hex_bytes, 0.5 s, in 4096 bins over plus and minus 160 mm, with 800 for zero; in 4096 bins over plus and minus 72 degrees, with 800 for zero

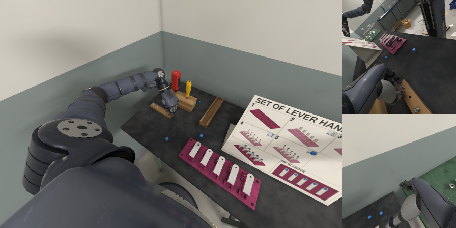R 828 330 38, -25 73 63, 97 17 18, 96, tips 15 -12 123, 21 106 124, 4 106 125, -13 107 122, -28 104 102. L -11 541 436, 0 100 0, -63 0 78, 8, tips 15 -31 125, 15 -63 126, 6 -44 74, -10 -41 66, -21 -39 60. Base. Head 35 52. Camera 1458, 0 79 61, 100 0 0

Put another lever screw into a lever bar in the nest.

800800800800800800000800800800800800800800800800800800800800800800800800800800800800FFF80778080181B896802800800800800800800800800800800800800800800
